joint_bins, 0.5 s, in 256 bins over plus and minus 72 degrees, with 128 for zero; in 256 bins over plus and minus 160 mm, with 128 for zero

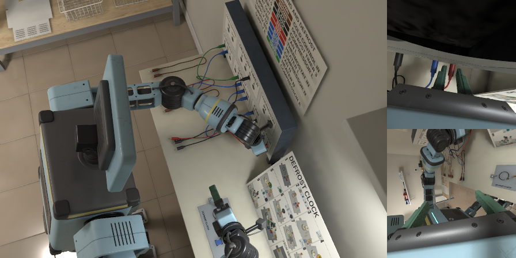R joints -17 109 53 110 -23 65 -165, 407 -232 388, 2 84 -55, 23 -54 -81, 110. L joints 104 1 -85 54 62 -75 56, 670 -5 124, 41 -1 -91, 0 -100 1, 23. Torso joints 457. Base. Camera 257 -527 1623, 10 41 -91, 96 -29 -2

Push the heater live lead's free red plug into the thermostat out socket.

128 128 128 128 128 128 128 255 129 138 129 150 126 123 135 54 128 128 128 128
